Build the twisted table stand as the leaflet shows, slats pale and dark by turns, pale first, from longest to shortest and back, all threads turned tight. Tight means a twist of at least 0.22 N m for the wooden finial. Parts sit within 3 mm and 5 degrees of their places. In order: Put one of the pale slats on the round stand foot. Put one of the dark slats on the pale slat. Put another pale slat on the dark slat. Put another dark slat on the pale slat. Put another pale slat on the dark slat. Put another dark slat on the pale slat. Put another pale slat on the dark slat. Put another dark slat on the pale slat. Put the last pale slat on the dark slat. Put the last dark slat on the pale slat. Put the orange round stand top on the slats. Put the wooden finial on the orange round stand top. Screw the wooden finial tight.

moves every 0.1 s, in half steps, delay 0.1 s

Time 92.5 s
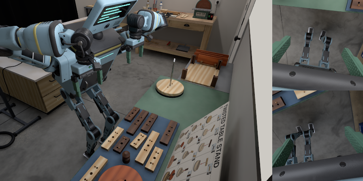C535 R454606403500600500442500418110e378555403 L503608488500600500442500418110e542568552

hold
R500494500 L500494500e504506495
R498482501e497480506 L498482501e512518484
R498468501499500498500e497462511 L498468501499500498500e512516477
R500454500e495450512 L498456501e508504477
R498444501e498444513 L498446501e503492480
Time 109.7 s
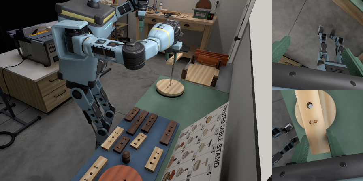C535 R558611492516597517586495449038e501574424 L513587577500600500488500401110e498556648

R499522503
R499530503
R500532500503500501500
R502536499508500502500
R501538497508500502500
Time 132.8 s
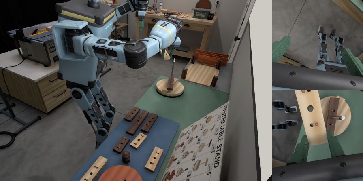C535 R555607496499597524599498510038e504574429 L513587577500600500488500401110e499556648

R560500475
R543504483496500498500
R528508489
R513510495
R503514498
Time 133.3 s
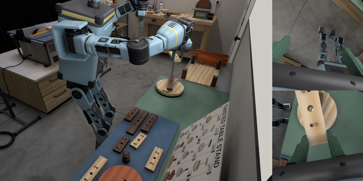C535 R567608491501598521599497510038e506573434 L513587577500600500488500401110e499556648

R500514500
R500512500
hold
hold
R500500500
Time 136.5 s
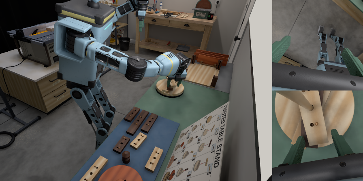C535 R567654491498597525599500510057e504595434 L513587577500600500488500401110e499556648

R500454479
R492446470500502500500
R478456462500506500500
R461480455501510502500
R444500447501512502497
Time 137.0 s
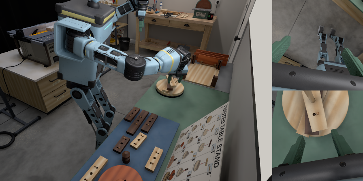C535 R564643483499597525600499507057e500591424 L513587577500600500488500401110e498556648

R429510437500516500500e441502412
R419514431500518500500
R416514428501518502500
R416514428501518502500
R418514429501520502500
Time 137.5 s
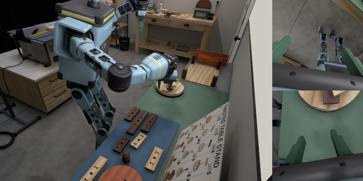C535 R544646465503597525600499491054e480592400 L513587577500600500488500401110e498556648

R416516428499520503497
R416516428500518500500
R416514428500518500500
R416514428501520502500
R417514427501520502497
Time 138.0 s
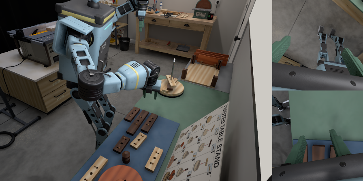C535 R521650446508597524596499473051e453588385 L513587577500600500488500401110e498556648

R418514429500518500500
R423514433500516500500
R430512441498516501500
R446510453498514501500
R463508468501508502500
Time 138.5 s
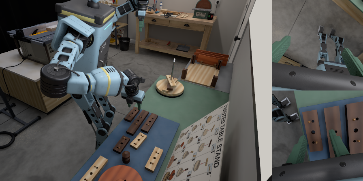C535 R501653428512597523591499458048e428579380 L513587577500600500488500401110e498556648

R478504482501504502500
hold
R499500498
hold
hold
R500518500
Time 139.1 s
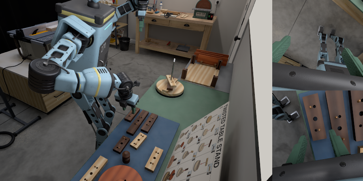C535 R497654425512597523589500455048e424577380 L513587577500600500488500401110e499556648

R501536502
R499546503
R498550501
R500544500
R500534500
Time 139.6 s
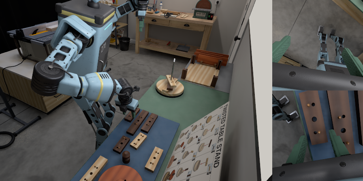C535 R497665425512597523589500455048e428581380 L513587577500600500488500401110e499556648

R499520498
hold
hold
R500498500500500500460
R500500500500500500460
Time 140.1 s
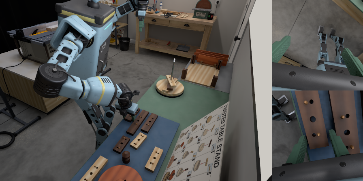C535 R497668425512597523589500455048e429581380 L513587577500600500488500401110e499556648

R500500500500500500460
R500502500500500500490
R500502500500500500490
R500502500500500500490
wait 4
R500482500
R501458502
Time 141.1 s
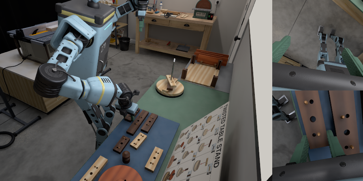C535 R497668425512597523589500455038e428581380 L513587577500600500488500401110e499556648

R505436504500504500500
R508428509500508500500
R515438519500516500500
R523456528500524500500
R533468539500534500500
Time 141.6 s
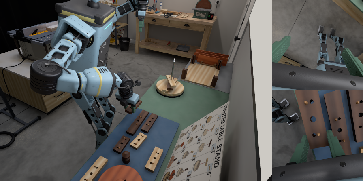C535 R499652428514597521585499447038e427578380 L513587577500600500488500401110e499556648

R541468548502542499500
R549464557502548499500e566522506
R555460565500556500500e587522511
R559458572500562500500
R561456576500564500500
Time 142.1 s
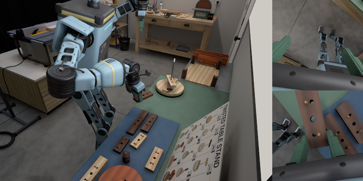C535 R512642443522597513554499416038e447584383 L513587577500600500488500401110e499556648

R561454576502566499500
R560454574502566499500
R560454574500566500500
R561454576500566500500e619496580
R559454575502566499500e609486587
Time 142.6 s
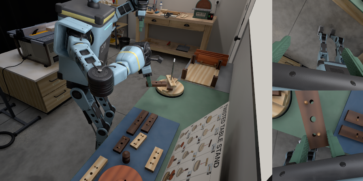C535 R528629463526596498495499400038e480588399 L513587577500600500488500401110e499556648

R559454575502566499500e598470592
R557456576500566500500e588444595
R557454576499564498500e575418595
R552458572500562500500e558412594
R548460565502558499500e544424590
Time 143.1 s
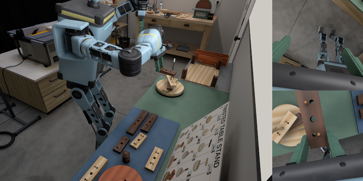C535 R544617483521596482439499421038e502572425 L513587577500600500488500401110e499556648

R544462558501550497500e531436583
R537470548502542499500e525456576
R530474541502534499500e517474562
R523482533500528500500e512488553
R517486522499520498500e507488540
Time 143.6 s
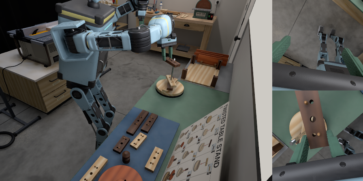C535 R554609497512596476412500453038e508561445 L513587577500600500488500401110e499556648

R511490515501512497500e502484524
hold
hold
R500498500500500500500
hold
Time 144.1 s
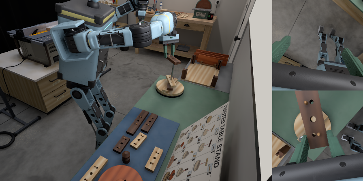C535 R556607500512596475408501460038e509559448 L513587577500600500488500401110e498556648

R502500503
R509500516499500503500
R515500531500500504500
R522500547503500505500
R526502554503500505500
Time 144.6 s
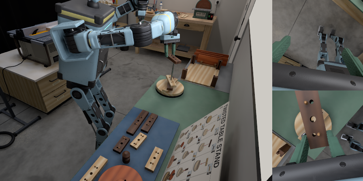C535 R558607504509597475408498460038e510560456 L513587577500600500488500401110e498556648

R521504545502500503500
R515506531501500502500
R509510516501500502500
R503514505
R500514500
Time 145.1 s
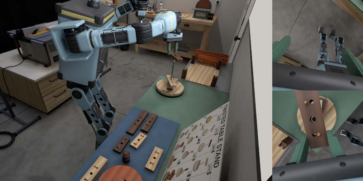C535 R562609513505597477408496460038e511562466 L513587577500600500488500401110e498556648

R500512500
R500508500
hold
hold
hold
R502512499
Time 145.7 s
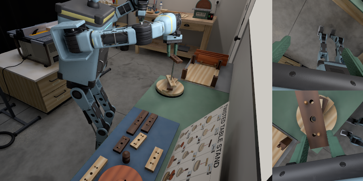C535 R562611513506597477408496460038e511563466 L513587577500600500488500401110e498556648

R502522499
R502530499499500498500
R503530501498500497500
R501534502499498494500e502508492
R498536501498498492500
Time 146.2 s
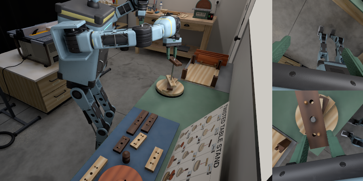C535 R562617513507597476408497461038e511566465 L513587577500600500488500401110e498556648

R500542500499500494500
R500550500
R500564500
R500576500
R500580500
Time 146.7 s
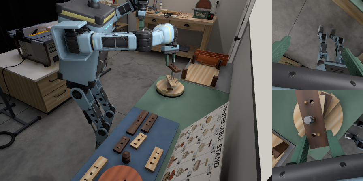C535 R562632513510596475408500460038e512575464 L513587577500600500488500401110e499556648

R500574500e499534507
R500556500
R500538500
R500528500
R500522500
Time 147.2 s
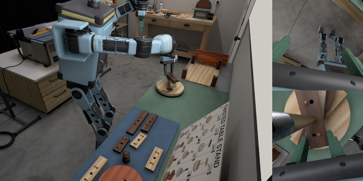C535 R562647513510596475408500460038e511582465 L513587577501600500488500401110e499556648

hold
hold
R498500501
hold
R500500500500500500519
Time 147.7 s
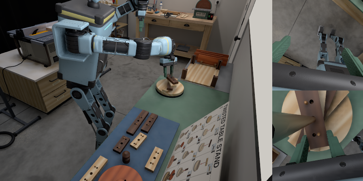C535 R562649513511596475408500460038e511583466 L513587577500600500488500401110e499556648

hold
hold
hold
R501498502
R498482508
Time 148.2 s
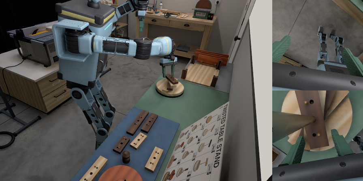C535 R562649513510596475408500460057e511583466 L513587577500600500488500401110e499556648

R492464514
R485450518
R474448519500500500497
R454460517e502472487
R438480508
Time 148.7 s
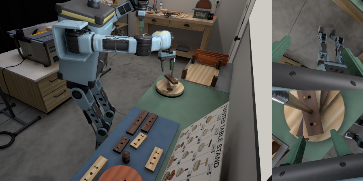C535 R556638518511596476408500460054e512576465 L513587577500600500488500401110e499556648

R434494489498504501500
R442502471498508501500
R460508447500512500500
R471512425501518502500
R474514406501522502500e486500414
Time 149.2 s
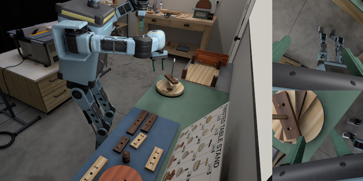C535 R543639507509596474405501468054e510576449 L513587577500600500488500401110e499556648

R474514397498524501500e478498409
R474512393498524501500e470502407
R475512395501524502500e464504408
R475514395501524502500e459504411
R473516396498524501500e454504416
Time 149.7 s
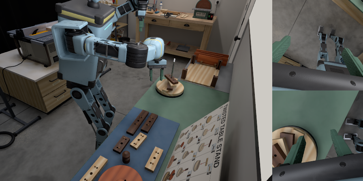C535 R536642479503596474400500490054e502577424 L513587577500600500488500401110e499556648

R475514395498524501500e450502420
R475514395500524500500e445502423
R475512395500524500500e440502426
R473512396498524501500e436502433
R473514396498524501500e435502438
